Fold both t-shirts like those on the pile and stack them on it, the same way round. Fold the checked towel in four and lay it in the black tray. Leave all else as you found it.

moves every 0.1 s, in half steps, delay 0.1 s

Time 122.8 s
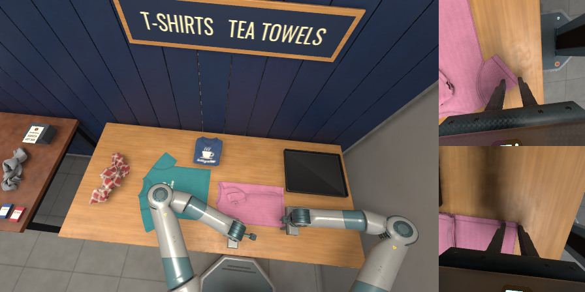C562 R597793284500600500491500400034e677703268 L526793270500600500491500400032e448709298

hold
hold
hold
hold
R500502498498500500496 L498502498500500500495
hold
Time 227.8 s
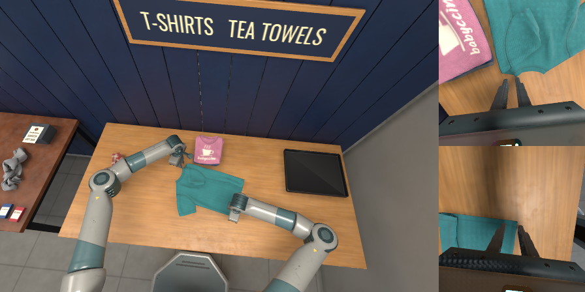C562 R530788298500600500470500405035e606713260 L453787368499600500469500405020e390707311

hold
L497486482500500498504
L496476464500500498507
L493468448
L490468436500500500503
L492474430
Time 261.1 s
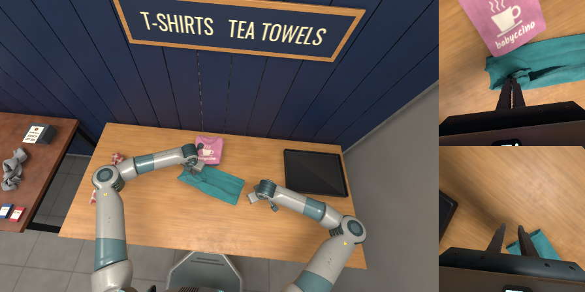C562 R559775316503599510409507459035e632708268 L473774349500600501592501460005e397698313

L479488447e471490490
L479490447
L481494449
L481498453
L483502457
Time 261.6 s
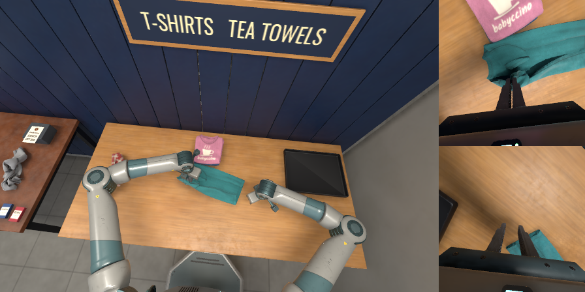C562 R559775316503599510409507459035e632708268 L469772338500600501592501460005e389696310

L483506459
L486510461
L486514463
L486516469
L491512479
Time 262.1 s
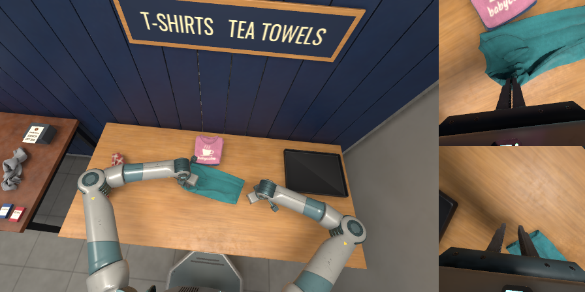C562 R559775316503599510409507459035e632708268 L466775331500600500592500460005e385698308

hold
hold
hold
hold
L503498510
L507496522
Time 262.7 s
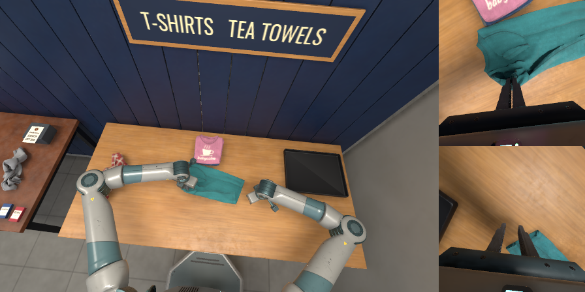C562 R559775316503599510409507459035e632708268 L466775330500600500592500460005e384699307

L512496531
L514496535
L514496537
L514496537
L514500535
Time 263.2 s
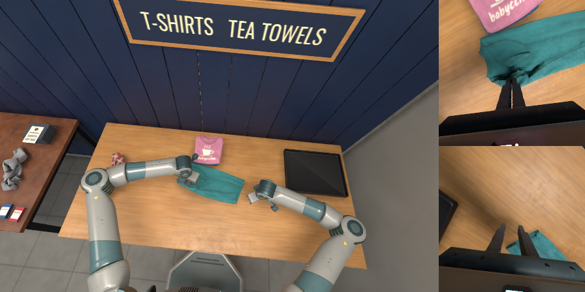C562 R559775316503599510409507459035e632708268 L468775336499600500592500460005e388699309

L514506535
L514516537
L514522537
L514526535
L512528531
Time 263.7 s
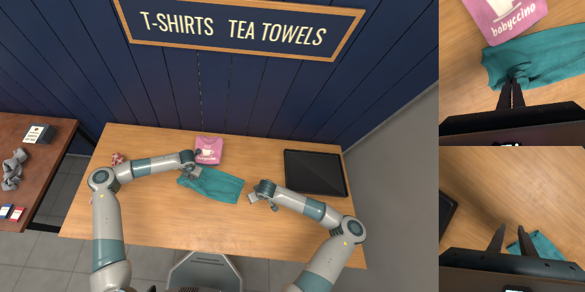C562 R559775316503599510409507459035e632708268 L472778345499600500592500460005e394701311

L512530529
L510532525
L507534524
L507534520e520516505
L503524512
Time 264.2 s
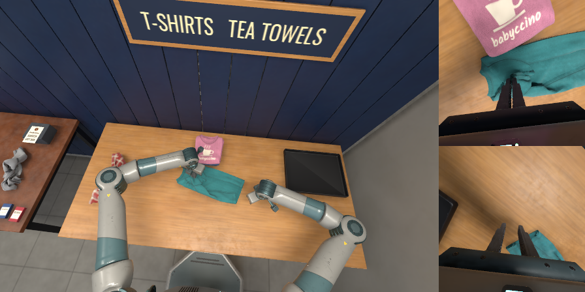C562 R559775316503599510409507459035e632708268 L474784350499600500592500460005e398704313

L500512506
hold
hold
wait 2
L496498506
L493500512
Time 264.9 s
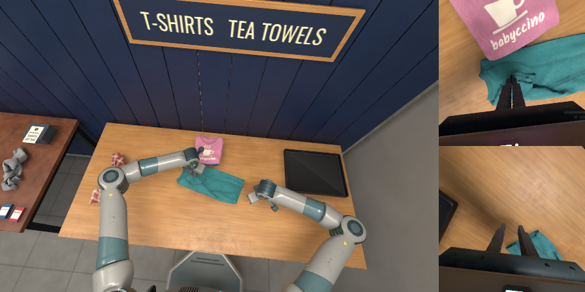C562 R559775316503599510409507459035e632708268 L474787351499600500592501460005e399705313

L489500515
L489500515
L491500511
L494500508500500498516
L496502504
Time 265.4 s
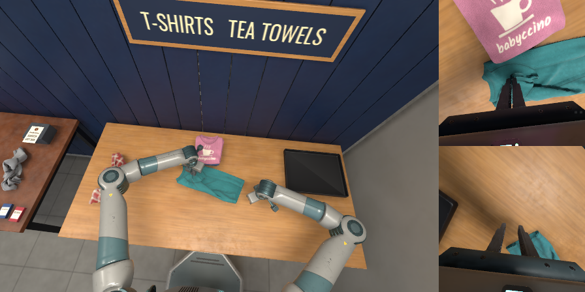C562 R559775316503599510409507459035e632708268 L472787354500600500592500460019e399705313

L498502500500500500512
L498502498
L500500498500500500510
hold
L500496500
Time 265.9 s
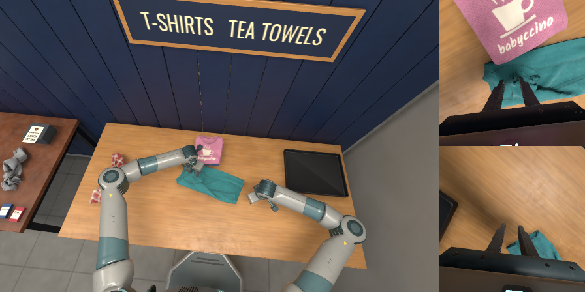C562 R559775316503599510409507459035e632708268 L472788355500600500592500460041e399705313

L500490500
L500484500
L502472500
L504462500
L506450500
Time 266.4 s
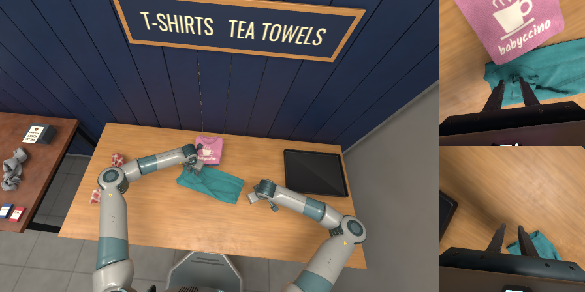C562 R559775316503599510409507459035e632708268 L473785355500600500592500460041e399704313

L508444500
L506456498
hold
hold
hold
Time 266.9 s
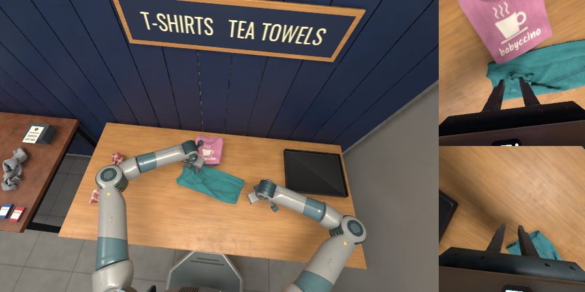C562 R559775316503599510409507459035e632708268 L474777355500600500592500460041e400700313

hold
R487498491502510500500 L532490494498500502500
R479498483504522502503 L564480490494500504500
R471500478506530502500 L591476486490500505500
R469502480506534502500 L597476484488500505500
R467502482506534502500 L597482484488500505500
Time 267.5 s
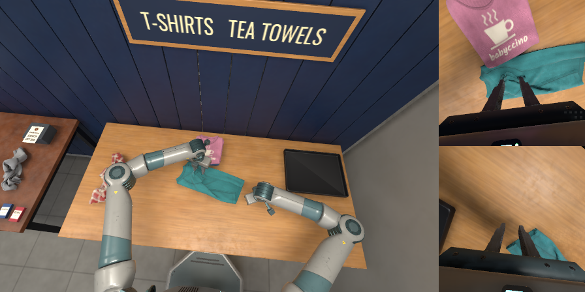C562 R556775313503599512405507470038e631709268 L484775354498600496592500460041e408699316

R465502486506534502500 L593484482490500505500
R465502486506534502500 L591488482490498505500
R465504490506534502500 L591490482490498505497
R465504492504534500500 L589494483490500505500
R466506496504532502500 L587498483490500505500
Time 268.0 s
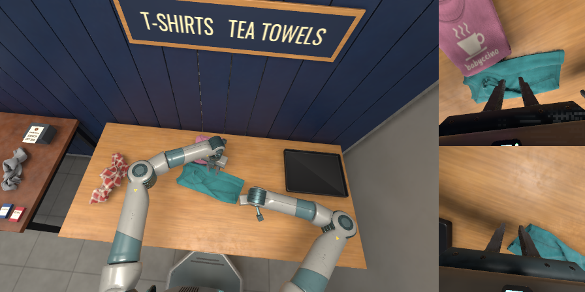C562 R549776311506599515400506496038e625712274 L505772351494599487592500461038e434699318

R466506500504530502500 L583500481
R466508504506528504500 L581504481498500504500
R464510506506526506500 L579508479
R465514510506524508500 L577516479
R465518512506524508500 L575522479502500502500
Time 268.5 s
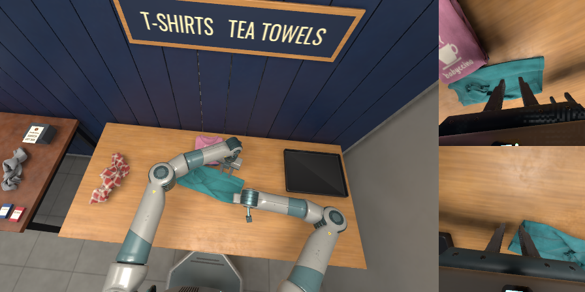C562 R542778312506598517401503516038e620716278 L522774347492598484592502461038e453700316

R465520516504524508500 L573530480502500504500
R465522518504524506500e471520518 L571536480
R465524522504524506500 L569540478502500504500
R466526526506524506500 L569542478
R466526526506522508500 L563544478504500502500
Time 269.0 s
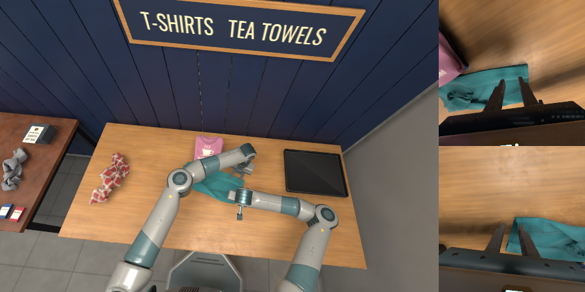C562 R536783316504598519406498533038e614721281 L536781343489598485592504461038e471704310

R475518520504516506500 L545532483
hold
L506504496
hold
L498498496500500500500
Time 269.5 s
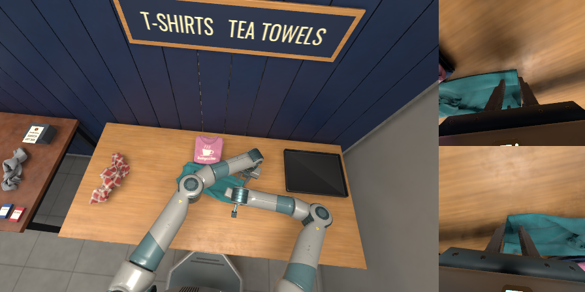C562 R533786319503598521408495539038e612723282 L542786342488598486592505461038e478707307

R498498498
L498498496
hold
L496498498
hold
L494496498
hold
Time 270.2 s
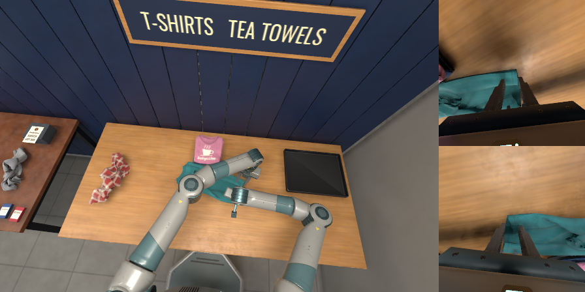C562 R533786319503598521408495539038e612723282 L542786342488598486592505461038e478707307

R496498498
hold
hold
hold
R498508498 L496508498
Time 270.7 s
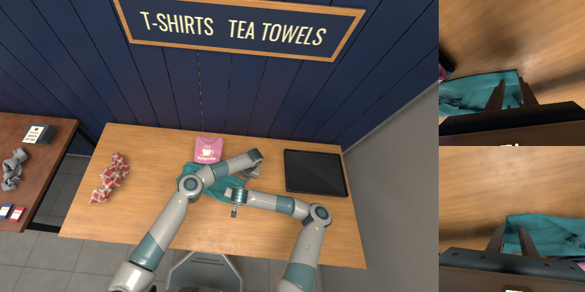C562 R532786319503598521408495539038e611723282 L542785342488598486592505461038e477707307

R498518498500500500503 L496518496500500500503
R496526498 L494526496
R496526498 L496526496
R496522498 L496522498
R496520498 L496518498
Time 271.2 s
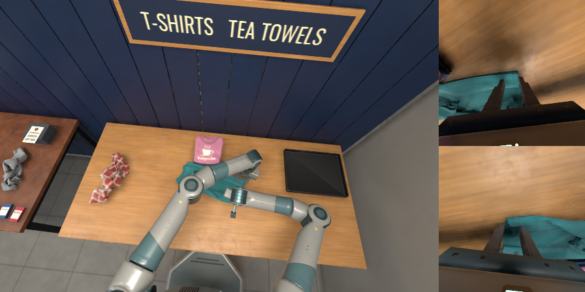C562 R532790319503598521408495539041e611726281 L542790342488598486592506461041e478709307

R498516498 L496516498
R498514498 L496514496
hold
R498508498
hold
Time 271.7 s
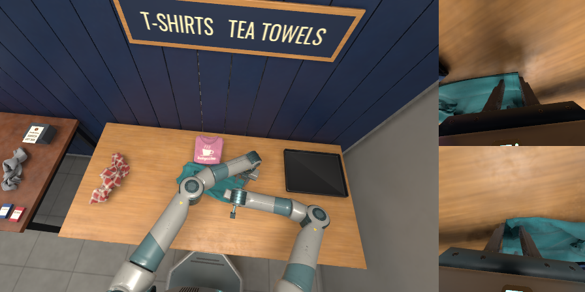C562 R532792319503598521408495539041e611727281 L542792342489598486592505461041e478711306

hold
L496504498
R494508500500500500495 L494504498500500500494
R492508500 L492504500
R490508501500500500490 L488504501500500500490
R490506501 L488504503
R492506500500500500497 L486504503500500502490
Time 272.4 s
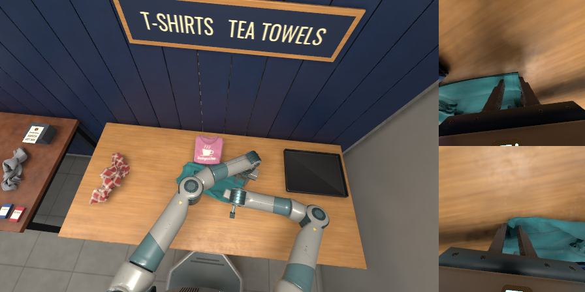C562 R531792319503598521408495539029e610728281 L541792342489598486592505461041e477711307

R490506501 L488504503
R490506501500500500495 L488504501500500502490
R490506501 L488504501
R492506500500500498495 L488504501500500500494
R492508500 L488504501
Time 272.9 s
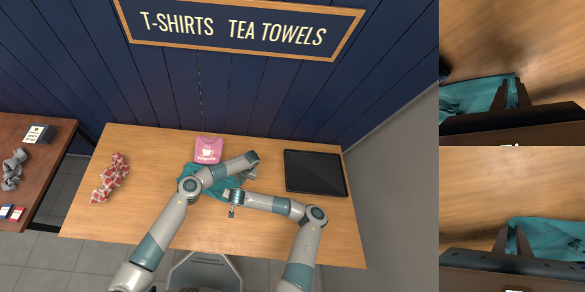C562 R530792320503598521408494539017e609728282 L540792343489598486592505461017e476711307

R494508500 L490504501
R494508500500500500496 L492504500500500502495
L492504500
R496508498
hold
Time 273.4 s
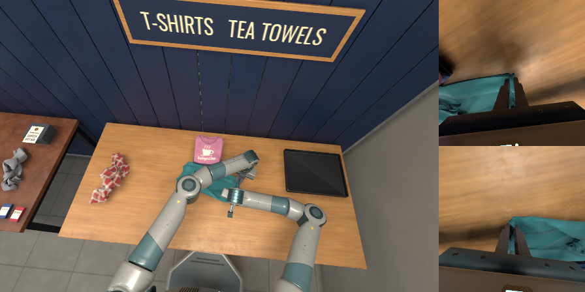C562 R529792320503598522408494539013e608728283 L539792343488598486592505460013e475711308

R496508498498500498493 L494504498500500500494
R498508498498500498494 L494504498500500500494
hold
hold
hold
hold
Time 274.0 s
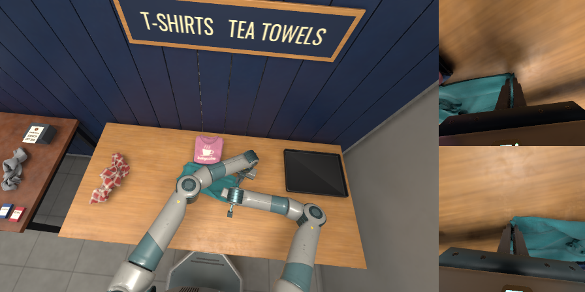C562 R529792320503598521408495539007e608728283 L538792343488598487592506460008e475711308

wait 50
R498492498 L496488498498498498500
R498478498498500496500 L494474498498498496500
R494464498498498494500 L492460500498498494500
R490452499498498494500e483466523 L488450501498498494500
R486446501500498494500 L484446501498498494500
R484444501498498494500 L480444501498498494500
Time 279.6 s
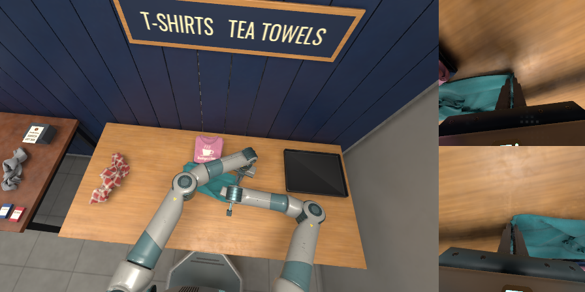C562 R528787320505598520408497538007e606725285 L537787343491598485592503461007e471708310

R478444505498498494500 L476444503498498494500
R470442508498498494500 L470442506498498494500
R463442510498498494500e452452537 L461440510498498494500
R455440511498498494500e448432541 L453440511498496494500
R447440513498496494500e442430542 L445440513
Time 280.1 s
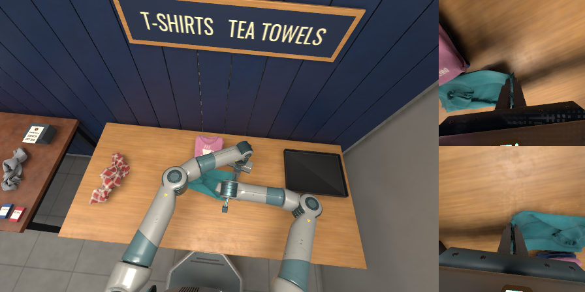C562 R523775322509598519407501537007e600718291 L532775345495599484593499463007e462702314

R441442516498496494500e434422542 L439442516498496494500
R435446518498498494500e426424541 L431446518
R427450520498498494500e422436537 L425450521496498494500
R419454523498498494500e414452533 L417454521496498494500
R415460523e408452530 L411460523
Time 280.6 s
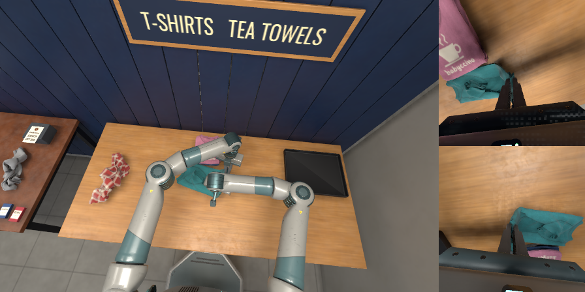C562 R511765326513598517407506535007e587702299 L519764349499598482593495465007e448697317

R411468525500498496500e404446528 L407468526498498494500
R409476526500498496500e397454522 L407476526498498494500
R407484526500498494500e395468518 L405484526498498494500
R407492526500498494500e391490515 L405492526498498494500
R409500526500496494500e390502511 L405500526498498496500
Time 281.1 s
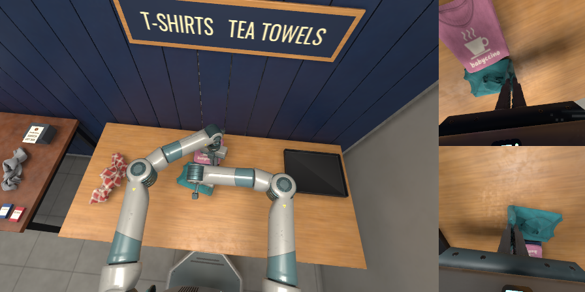C562 R491759332517597516407511534007e563692305 L499759355504598480594490466007e427694318

R411508525500496496500e394508506 L409510526498496496500
R415516523500496496500 L413518523498498496500
R421524523500498496500 L419526523498498494500
R427532520500498496500 L425532521498498494500
R435536518500498496500 L433536518
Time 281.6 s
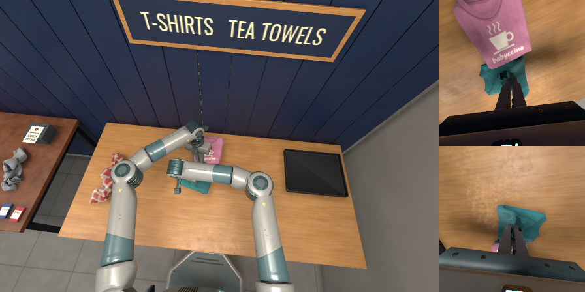C562 R475762337520597515406514532007e546693306 L483762360507597479594486468007e415696317

R443542516500496496500 L441540516500496496500
R451544513500496496500 L447544515500496496500
R459546511500498496500 L455548511500496494500
R464548508500498494500 L463548510500498494500
R472548508500498494500 L470548508500498494500
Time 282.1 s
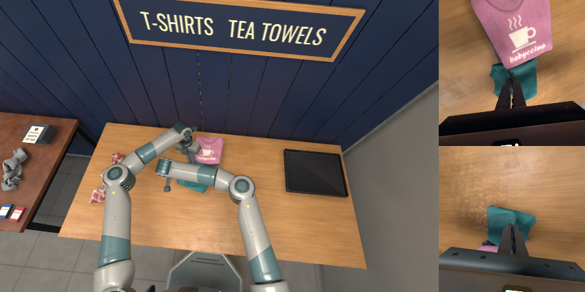C562 R463772340524596514407519530007e527699303 L470772364512597478594482470007e405702315

R478548505 L476548505
R486546503500496496500 L482546503498498496500
R490544501500496496500 L488544501498498494500
R494540500500496494500 L494540500
R498536498 L496534500500498494500
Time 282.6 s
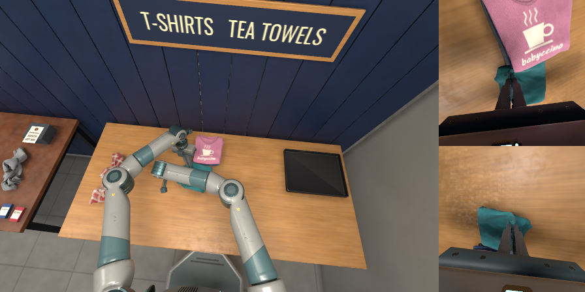C562 R459782342527595513407523528007e519705301 L466782365516596477593478472007e403708314

R498522498 L498524498500498496500
R502510498500500498500
L502502498
R502500496500500500500
hold
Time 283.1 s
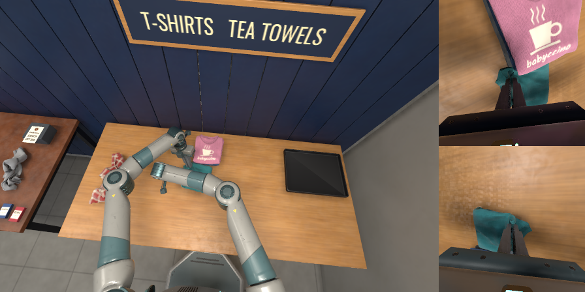C562 R459785342529595513407524528007e517706300 L466785365518596477593476473007e403710313

hold
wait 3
R506498498 L506498496
L508496496
hold
hold
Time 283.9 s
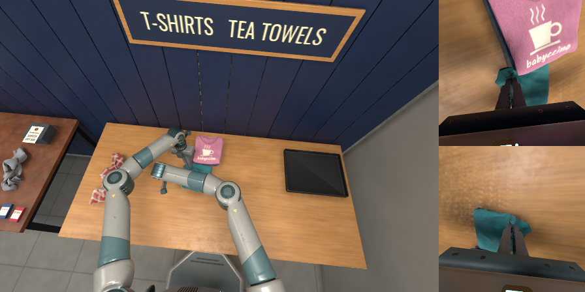C562 R459785341528595513407524527007e518707300 L466785365518596477593476473007e403710313

hold
L502498498
hold
R502498498500500500508 L502498498500500500507
R502498498500500502500 L500498498500500502500
R502498498500500504514 L500498498502500504514
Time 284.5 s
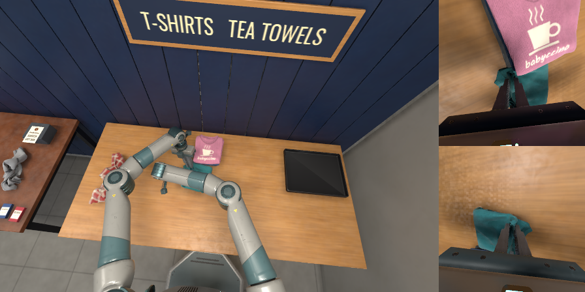C562 R459785342528595513407524527015e518707300 L467785365518596477593476473014e403710313

R500498498502500506500 L498500498502500506500
R498500498502500506500 L498500498502500506500
R492500500502500508500 L492500500503500510500
R486502501503500512500 L486500503503500512500
R480502503505500516500 L480502503505500516500
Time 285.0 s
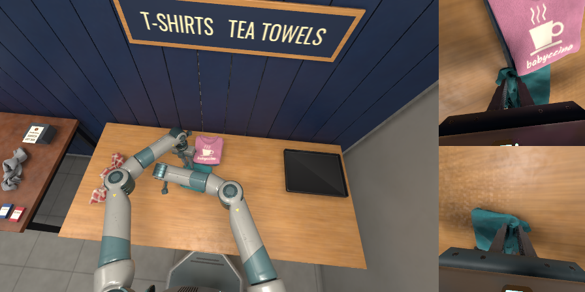C562 R458786342524596514406519528029e520707301 L465786366513597478594481472028e404709314

R476504505505500516500 L474502506505500516500
R474502508505500516500 L472502506505500516500
R472502508505500516500 L470502506505500516500
R470500506505500516500 L470502506505500516500
R470500506505500514500 L470500506505500514500
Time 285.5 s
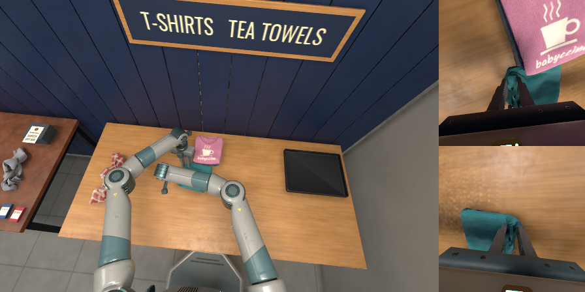C562 R453787343514597517405509528029e522708301 L460787367503598481596491472028e405708314

R470500506505500514500 L472498506505500514500
R472500508505500512500 L472498506503500512500
R476498505505500512500 L476498505503500512500
R482496503503500512500 L482496503503500512500
R490490499503500510500 L490490501
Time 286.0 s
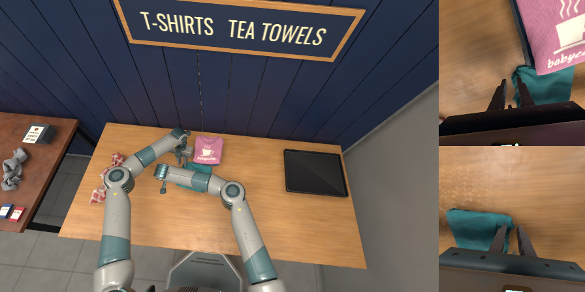C562 R447787345505598520404499528029e523709301 L454787369494598483596501472028e405706314

R498482496 L496480496502500506500
R504466494 L502468494
R506458492 L505458490
R506464494 L506464492
R506478496
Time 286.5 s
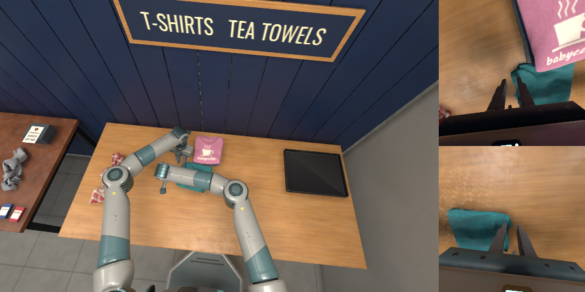C562 R447782344503598521404496528029e525706302 L454781368492598485596504472028e404703314

hold
hold
hold
hold
R521490491500500500504 L521490491500500500504
